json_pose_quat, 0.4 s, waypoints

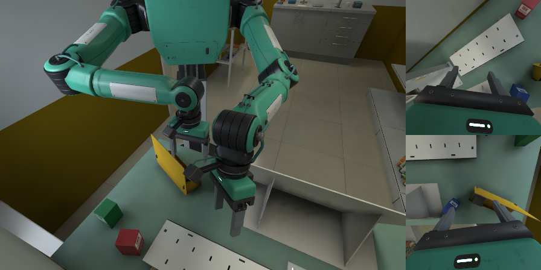R 610 -26 205, 9 -5 -99, -36 -93 1, 92. L 831 54 232, 32 -8 -94, -91 -30 -29, 71. Base. Camera 1039 -8 672, -74 5 -67, 7 100 -1
{"right": {"position": [0.610, -0.026, 0.205], "rotation": [0.016, 0.982, -0.182, 0.049], "gripper": 0.092}, "left": {"position": [0.831, 0.054, 0.232], "rotation": [0.065, -0.790, 0.590, -0.155], "gripper": 0.071}, "base": [0.000, 0.000, 0.000]}

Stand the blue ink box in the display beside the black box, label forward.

{"right": {"position": [0.688, -0.085, 0.200], "rotation": [-0.030, 0.980, 0.193, 0.040]}, "left": {"rotation": [0.066, -0.790, 0.590, -0.154]}}
